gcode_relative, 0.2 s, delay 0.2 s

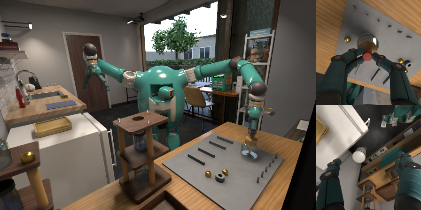R 249 -421 1157, 0 -1 -100, 0 100 -1, 126, tips 0 -75 146, 12 74 147, -12 74 147. L 502 450 926, 1 1 -100, 86 -52 0, 15, tips 0 16 145, 12 -16 146, -12 -16 146. Base. Camera 1215 -58 1315, -96 2 -28, 4 100 -5

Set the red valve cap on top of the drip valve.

T2 G91 G1 X0.0 Y0.0 Z0.0 A0.0 B0.0 C0.0 S23.1
T2 M100 (thumb) 0.0 1.7 0.2
T2 M100 (index) 0.0 -2.9 0.3
T2 M100 (middle) 0.0 -3.8 0.3
